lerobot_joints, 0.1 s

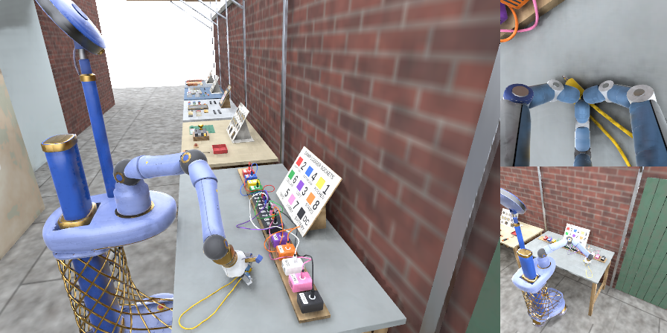R joints 30 70 -45 78 -99 -80 -141, 480 -360 851, 42 39 -82, -59 -56 -57, 6, tips 0 -14 131, 8 4 133, -10 4 133. Torso joints 578. Base. Camera 344 -1199 1618, 17 91 -38, 98 -19 -2
{"j1.pos": 29.7, "j2.pos": 70.2, "j3.pos": -44.5, "j4.pos": 77.5, "j5.pos": -99.1, "j6.pos": -79.7, "j7.pos": -141.3, "grip.pos": 4, "thumb_x.pos": 0.0, "thumb_y.pos": -13.9, "thumb_z.pos": 131.4, "index_x.pos": 8.3, "index_y.pos": 3.6, "index_z.pos": 132.7, "middle_x.pos": -9.7, "middle_y.pos": 3.6, "middle_z.pos": 132.5, "t1.pos": 577.9, "forward.pos": 0.0, "left.pos": 0.0, "turn_left.pos": 0.0}

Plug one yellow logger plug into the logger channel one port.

{"j1.pos": 29.2, "j2.pos": 67.9, "j3.pos": -45.3, "j4.pos": 78.3, "j5.pos": -100.3, "j6.pos": -80.8, "j7.pos": -140.4, "grip.pos": 0, "thumb_x.pos": 0.0, "thumb_y.pos": -9.9, "thumb_z.pos": 129.4, "index_x.pos": -0.7, "index_y.pos": -0.4, "index_z.pos": 127.7, "middle_x.pos": -2.7, "middle_y.pos": 1.6, "middle_z.pos": 127.5, "t1.pos": 578.0, "forward.pos": -0.2, "left.pos": -0.1, "turn_left.pos": 0.0}
